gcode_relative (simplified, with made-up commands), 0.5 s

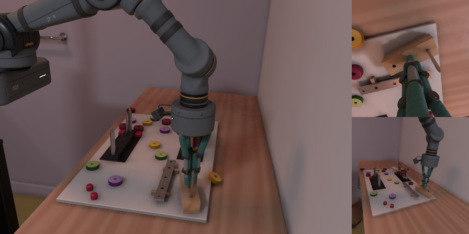R 657 -99 72, 1 0 -100, 50 -87 0, 4. Base. Camera 722 -754 504, -15 91 -38, 98 17 3

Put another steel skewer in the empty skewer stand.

G91 G1 X-16.7 Y15.1 Z50.8 A0.0 B0.0 C0.0 S0.3
